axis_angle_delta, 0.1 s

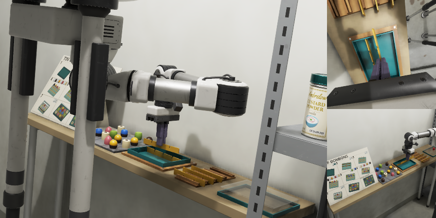R 577 48 69, 1 -6 -100, -100 1 -1, 2. Camera -502 -987 440, 71 69 -17, 71 -70 12

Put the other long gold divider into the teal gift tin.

position: -0.7 1.3 -1.1; rotation: 0.90 0.42 0.10 0.3; gripper: 0.0
